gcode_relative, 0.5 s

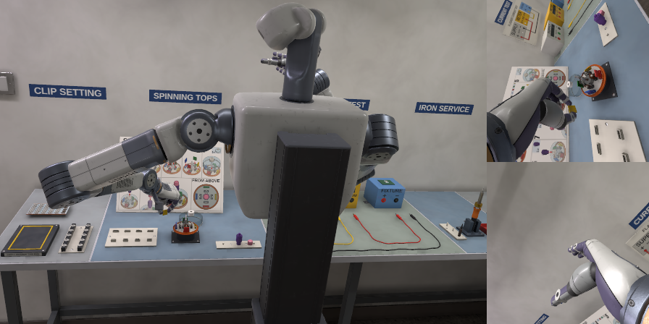R 570 -32 1430, 50 86 11, 86 -51 8, 96, tips 15 -12 123, 21 106 124, 4 106 125, -13 107 122, -28 104 102. L 440 316 900, 42 16 -89, -46 88 -6, 6, tips 15 -31 125, 15 -61 126, 7 -44 72, -10 -41 64, -21 -39 58. Base. Camera -884 260 1594, 92 -14 -35, -13 -99 8

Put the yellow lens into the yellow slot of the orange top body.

T2 G91 G1 X-7.5 Y-55.7 Z22.3 A0.1 B-0.1 C36.3 S0.0
